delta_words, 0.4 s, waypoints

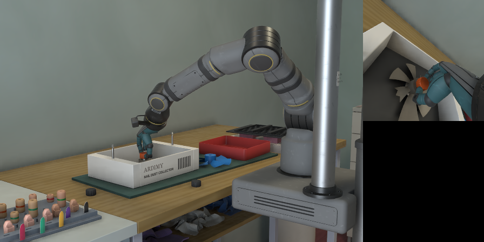R -108 331 1423, 0 100 0, -42 0 91, 13, tips 15 22 91, 14 58 92, 5 37 54. Base. Camera 385, 0 15 99, 100 1 0

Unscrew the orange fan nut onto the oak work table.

R up 1 ccw 14 close 13t500514494i503485493m500501499 B500500500
